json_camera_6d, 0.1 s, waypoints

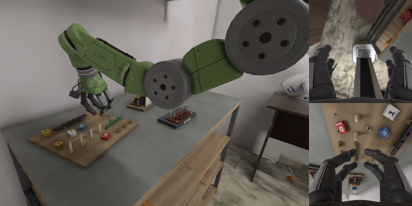R -204 25 618, 5 78 62, -95 -16 28, 17, tips 18 -16 146, 18 16 146, -18 16 147, -18 -16 147. L -264 117 117, -5 93 37, 16 -36 92, 126, tips 18 74 147, 18 -74 147, -18 -74 147, -18 74 147. Base. Camera 357, 6 -93 -37
{"right": {"position": [-0.204, 0.025, 0.618], "rotation": [-0.315, 0.601, -0.735, -0.948, -0.157, 0.278], "gripper": 0.017, "thumb": [0.018, -0.016, 0.146], "index": [0.018, 0.016, 0.146], "middle": [-0.018, 0.016, 0.147], "ring": [-0.018, -0.016, 0.147]}, "left": {"position": [-0.264, 0.117, 0.117], "rotation": [-0.986, -0.109, 0.129, 0.160, -0.359, 0.920], "gripper": 0.126, "thumb": [0.018, 0.074, 0.147], "index": [0.018, -0.074, 0.147], "middle": [-0.018, -0.074, 0.147], "ring": [-0.018, 0.074, 0.147]}, "base": [0.000, 0.000, 0.000]}

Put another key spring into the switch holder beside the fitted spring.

{"right": {"position": [-0.237, 0.068, 0.616], "rotation": [-0.278, 0.601, -0.749, -0.960, -0.151, 0.236], "gripper": 0.017, "thumb": [0.018, -0.016, 0.146], "index": [0.018, 0.017, 0.146], "middle": [-0.018, 0.016, 0.146], "ring": [-0.018, -0.015, 0.146]}, "left": {"position": [-0.263, 0.116, 0.118], "rotation": [-0.986, -0.110, 0.129, 0.160, -0.360, 0.919], "gripper": 0.126, "thumb": [0.018, 0.074, 0.147], "index": [0.018, -0.074, 0.147], "middle": [-0.018, -0.074, 0.147], "ring": [-0.018, 0.074, 0.147]}, "base": [0.000, 0.000, 0.001]}
